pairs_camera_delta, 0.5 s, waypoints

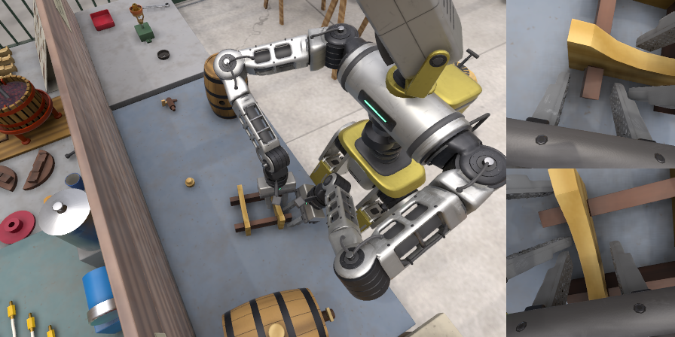R 77 114 954, 6 66 74, -98 18 -8, 42. L 118 157 946, -55 51 66, -20 -85 49, 45. Base. Camera 1708, -1 -50 -86

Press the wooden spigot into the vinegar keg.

R: position x=-2 y=-53 z=-92 rotation rx=-0.3 ry=-0.2 rz=+0.2 | L: position x=+10 y=-20 z=-29 rotation rx=+0.3 ry=+0.2 rz=-0.8 | base forward=-1 left=+0 turn_left=+0.0
